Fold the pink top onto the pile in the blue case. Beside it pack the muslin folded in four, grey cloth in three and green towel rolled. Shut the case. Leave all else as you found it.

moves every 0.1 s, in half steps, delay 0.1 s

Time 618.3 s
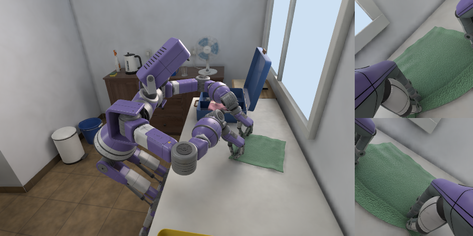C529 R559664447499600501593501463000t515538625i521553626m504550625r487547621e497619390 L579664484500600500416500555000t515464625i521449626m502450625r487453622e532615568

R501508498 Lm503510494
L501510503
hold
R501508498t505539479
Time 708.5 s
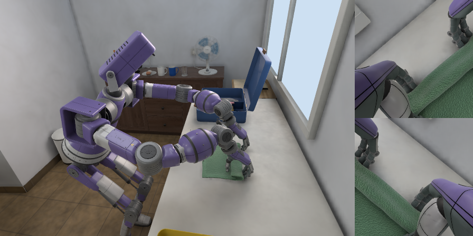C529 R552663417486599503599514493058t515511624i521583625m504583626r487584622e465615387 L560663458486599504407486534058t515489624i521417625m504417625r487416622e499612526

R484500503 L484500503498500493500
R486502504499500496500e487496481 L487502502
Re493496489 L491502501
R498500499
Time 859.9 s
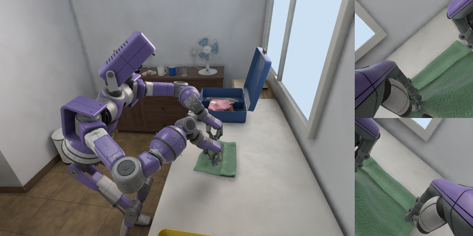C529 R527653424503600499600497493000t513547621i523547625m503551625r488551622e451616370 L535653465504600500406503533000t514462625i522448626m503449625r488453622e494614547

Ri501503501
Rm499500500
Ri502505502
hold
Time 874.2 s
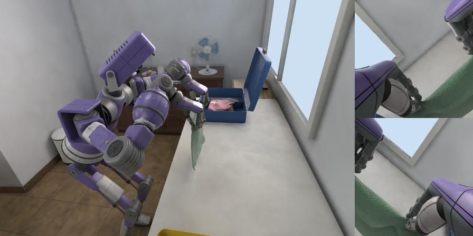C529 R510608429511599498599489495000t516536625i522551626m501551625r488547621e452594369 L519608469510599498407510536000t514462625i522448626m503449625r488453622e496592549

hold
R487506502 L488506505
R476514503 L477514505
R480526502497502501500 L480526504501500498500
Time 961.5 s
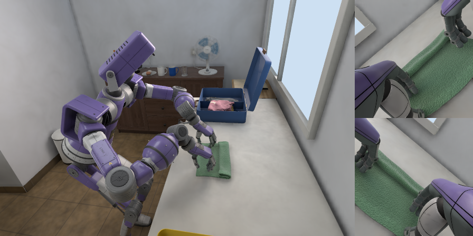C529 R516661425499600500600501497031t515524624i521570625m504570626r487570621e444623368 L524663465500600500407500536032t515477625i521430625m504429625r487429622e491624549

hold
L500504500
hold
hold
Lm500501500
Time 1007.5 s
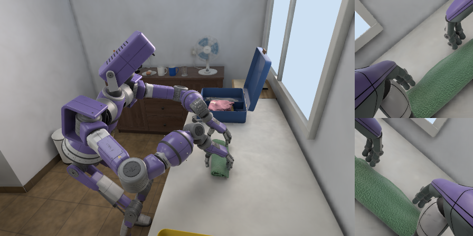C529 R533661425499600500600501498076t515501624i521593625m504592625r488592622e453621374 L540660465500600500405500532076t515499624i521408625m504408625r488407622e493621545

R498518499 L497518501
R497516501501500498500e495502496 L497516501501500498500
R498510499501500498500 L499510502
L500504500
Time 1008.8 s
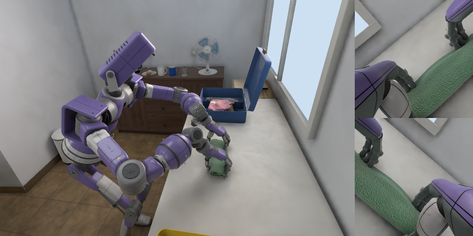C529 R532664425501600499600499498058t515511624i521584625m504583625r488585622e452622373 L540664465501600500405502533061t515493624i521416625m504417625r488416622e493623545

Rt500504500i500495500m500495500r500495500 Lt500496500i500505500m500505500r500505500
Rt500504500i500495500m500495500r500495500 Lt500496500i500505500m500505500r500505500
Rt500504500i500495500m500495500r500495500 Lt500496500i500505500m500505500r500505500
Rt500504500i500495500m500495500r500495500 Lt500496500i500505500m500505500r500505500
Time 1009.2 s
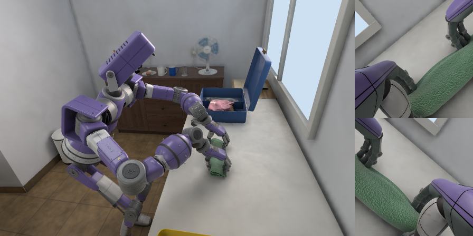C529 R532664425501600499600499498047t515516624i521578626m504577625r488579622e452622373 L540664465502600499405502533051t515488624i521422625m504423625r488423622e493623545

Rt500504500i500495500m500495500r500495500 Lt500495500i500505500m500505500r500505500
Ri500495500m500495500r500494500 Lt500495500i500505500m500505500r500505500
Rt500504500i500494500m500495500r500494500 Lt500495500i500505500m500505500r500505500
Rt500504500i500494500m500495500r500494500 Lt500495500i500505500m500505500r500505500
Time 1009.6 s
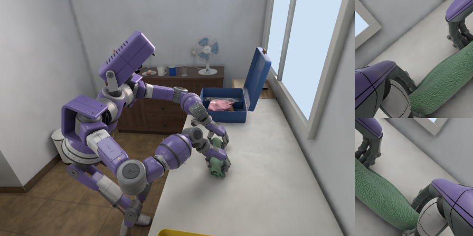C529 R532664425501600499600499498037t515520624i521572626m504571625r488572622e452622373 L540664465501600499405502533039t515483625i521428625m504429625r488429622e493623545

Rt500504500i500494500m500495500r500494500 Lt500495500i500505500m500505500r500505500
Rt500504500i500494500m500495500r500494500 Lt500495500i500506500m500505500r500505500
Rt500504500i500494500m500495500r500494500 Lt500494500i500506500m500505500r500505500
Rt500505500i500493500m500495500r500494500 Lt500494500i500506500m500506500r500505500
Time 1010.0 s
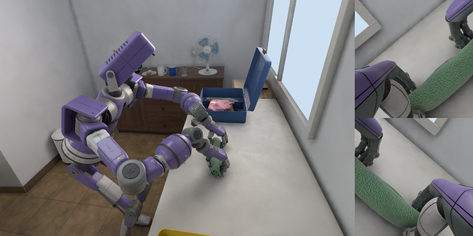C529 R532664425501600499600499498027t515523624i521566626m504565625r488564622e452622373 L540664465501600499405502533029t515478625i521434626m504435626r488435622e493623545

Rt500505500i500493500m500495500r500494499 Lt500494500i500506500m500506500r500505500
Rt500506500i500492499m500494500r500494499 Lt499493499i500507499m500506499r500506500
Rt499506500i500491499m500494500r500494500 Lt499493499i500507499m500507499r500506500
Rt499507499i500491499m500494499r500495500 Lt499493499i500507499m500506499r500506500
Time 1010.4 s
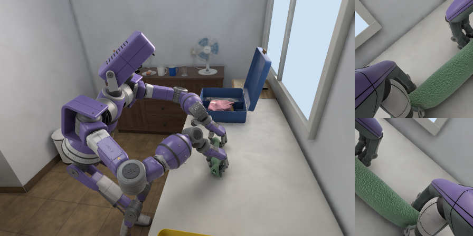C529 R532664425501600499600499498019t516526625i522560626m504560626r488557622e452622374 L540664465501600499405502533018t516474625i521440626m504441626r488442622e493623545

Rt499503499i499491499m500493499r500495500 Li500506500m500506500r500506499
Ri499496499m500493499r500494500 Lt499498500i500506500m500506500r500506499
Rm500493499r500494500 Li500508499m500507499r500506499
Rt500505499m500493499r500494499 Lt499497499i500509498m500508498r500506500
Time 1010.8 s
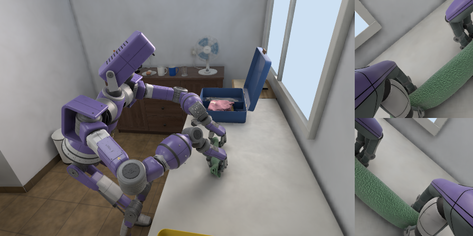C529 R532664425501600500600499498018t515523625i521557627m504555627r487551622e452622374 L540664465502600499405502533016t516476626i522444627m504446627r487448622e493623545

Rm500492499 Lm500508499r500505500
Rt500506499i500495498m500497498 Lt500485497i499506498m500503498
Rt500515497i500491497m500496497 Lt500477494i498510496m500504496
Rt501523495i499488496m500494496 Lt501470492i498513495m501506496
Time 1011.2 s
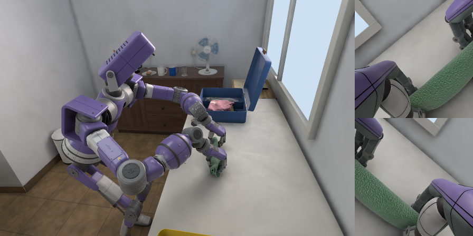C529 R532664425501600499600499498016t516523625i521556626m504553626r487548622e452622374 L540664464501600499405502533013t516475625i521447626m504448626r487451622e493623545

Rt501527493i499485495m501491496
Li499514494
Rt502526492i498485494 Li499515494m500508496
Rm500490495 Lt502473492i498515494m500509496
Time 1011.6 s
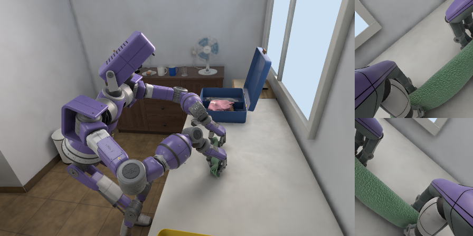C529 R532664425501600499600499498013t516526625i522554626m505553627r487548622e452622374 L540664465502600499405502533011t516473625i522447626m505448626r487451623e493623545

hold
Ri499485494
R501502498t502526492 Lt502473491i499516494
hold
Lm500509496
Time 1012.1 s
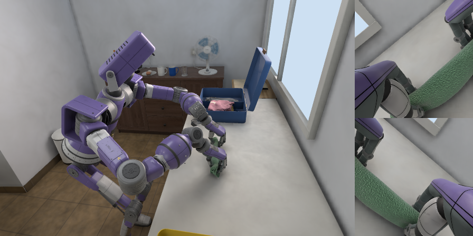C529 R532664425501600500600499498013t515526625i520554626m503553627r487548622e452622374 L540664464501600499405502533010t516473625i522447626m504448626r487451623e493623545

hold
Lt501472491
Lm501509496
L499502502500500500500i497516494
hold
Lt502471491
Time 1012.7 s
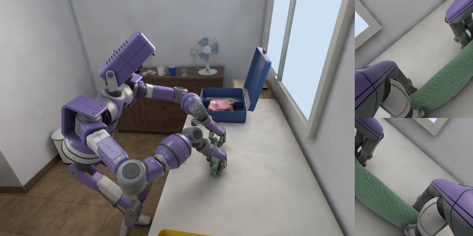C529 R532664425501600500600499498013t515526625i520554626m503553627r487548622e452622374 L539663464502600499406502533010t515474626i520448626m503449627r487451623e493623545

L501504503m501509496
hold
hold
Lm501509495
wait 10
R501498498 L501500503
R501492498 L501496503
R503488499 L499492502
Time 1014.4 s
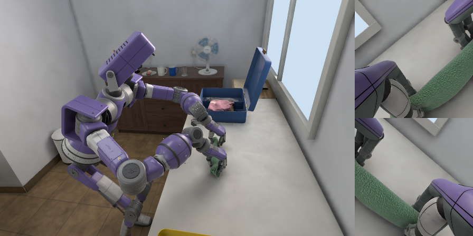C529 R532663425501600500600499498013t515526625i520554626m503553627r487548622e452622374 L540663464501600499406502533010t515474626i519448626m503450627r487451623e493623545

R503484499501498498500 L500488500503500499500
R501482498 L502484501e504486501
R501480498 L502484501
R500482500 L499484502500500500500
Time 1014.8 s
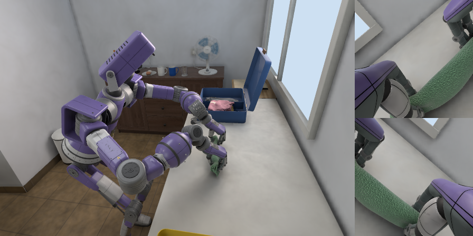C529 R533660425502600500600498499013t515526625i520554626m503553627r487548622e452620373 L540660464502600500406502533010t515474626i519448626m503450627r487451623e493621545

R500482500 L499484502
R501482498 L502482501
R501484498 L500484500
R501486498 L500486500
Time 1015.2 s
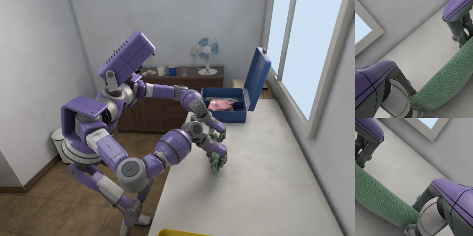C529 R533657425502600500600498499013t515526625i520554626m503553627r487548622e453619373 L540657464502600500406502533010t515474626i519448626m503450627r487451623e494620545

R500490500 L499488502
R500494500
L502498501
hold
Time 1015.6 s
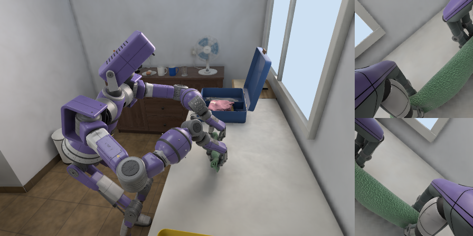C529 R533655425502600500600498499013t515526625i520554626m503553627r487548622e453618373 L539656464502600500406502533010t515474626i519448626m503450627r487451623e494619545

hold
R503494497499494502500 L496492501500496500500
R506488495499490502500 L490484499500490500500
R508482494499486502500 L486478498499484502500
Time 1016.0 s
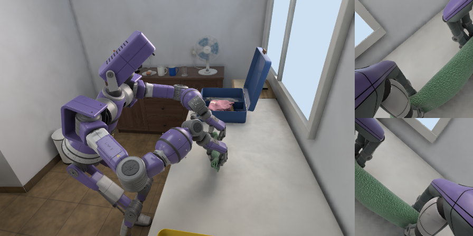C529 R533655425501600500600499502013t515526625i520554626m503553627r487548622e453618373 L539655464502600500405502531010t514474626i519449626m503450627r487451623e494619545

R508480494499482502500 L484478497499482502500
R510474495500480500500 L482476497499480502500i501515494
R510472495500478500500 L481476494499478502500
R512470495499476502500m501490496 L479472493499476502500
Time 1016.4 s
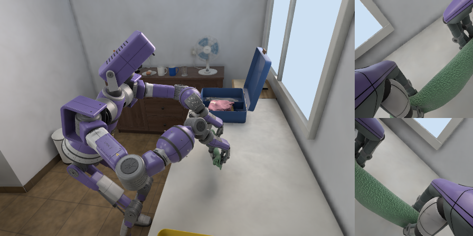C529 R535649424501600499599500516012t517527625i520554626m503553627r487548622e454615372 L535649464500600499401500516010t515475626i523450625m503450627r487451623e496617541

R512470495499474504500t501526492 L478468491499474502500t503469490m501510495
R513468498499474502500 L475468492501474503500e512480468
R513466498499474502500t500527492i500484494m502490495 L474468490501474503500t503468490e513478466
R513466498499472502500 L476468490499474502500e512470468
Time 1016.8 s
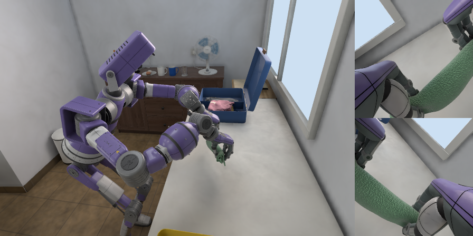C529 R538643423499600499594502534012t518527625i521554626m503552627r487548622e456611373 L530643462499600499400499498010t514475626i524451625m502450627r487451623e498614534

R511468499499472502500 L478468491499472504500e511462472
R511466499499474502500 L476466488499472504500e510456468
R510470501499474504500 L476468488501474503500e508458467
R510472501499476504500i496485494m500490495 L481472488501476503500e507458471
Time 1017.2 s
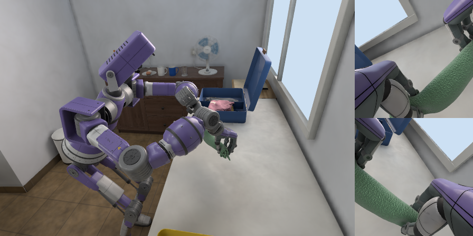C529 R540636423497600498586504551011t521527626i524553626m505552627r487548622e459607376 L525636459497600498402497478010t512475626i524451625m502450627r487451623e500606528

R510472501499476502500 L483474488499478502500e505452476
R510474503499478502500t497527491m500490495 L483474488499480502500e503446478
R508476502499480502500 L484474491499480502500e500444479
R506480502499484502500i498483493 L486480491499482502500e499454483
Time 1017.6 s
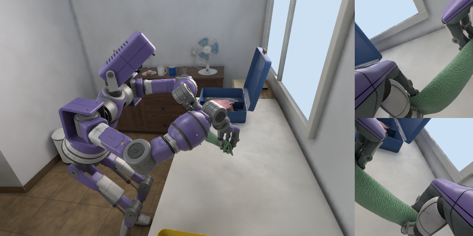C529 R542631423496600497576505565011t521527626i521554627m505551627r487547621e462604380 L522630457496600497407496464010t512475626i524452625m502450627r487451623e501595523

R506484502499488502500 L490484493499486502500e498462487
R504490501500492500500 L493490496
Ri501483494 L498496499
hold
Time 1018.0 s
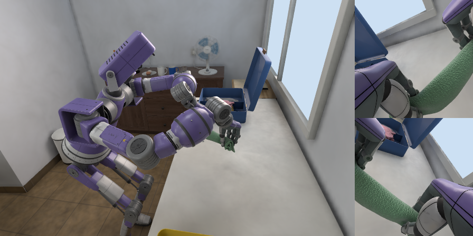C529 R542628424496600497572505569010t521527625i519554627m505551627r487547621e464602382 L520628456496600497409495458010t511475626i524452625m502450627r487451623e500590521

Rt497527491
Rm500490495
Rt496528491
B500501502
B502504512
Ri497484494 B505509527
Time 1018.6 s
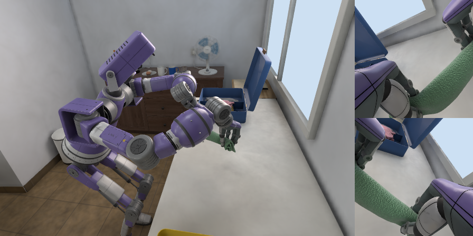C529 R542628424496600497572505569010t521526626i522553626m503550627r487547621e465602383 L520628457496600497410495458010t511475626i524452625m502450627r487451623e500590523

B508515543
R503502505 B510520556
B511524566
B511526571
